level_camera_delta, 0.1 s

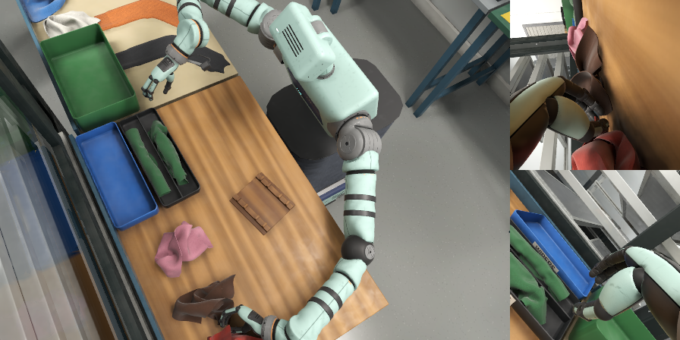R -204 976 668, -25 94 -23, -70 -34 -63, 42, tips 13 12 105, 18 67 105, 4 66 106. L 21 1119 40, -68 65 -34, 58 19 -79, 6, tips 14 -32 103, 18 -50 104, 3 -50 104. Base. Camera 1938, 8 91 40, 100 -8 0

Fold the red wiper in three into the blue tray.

R500500500500500500499t500501500i500500500m500499500 L496500498500500500508t499507502i500496501m500497500
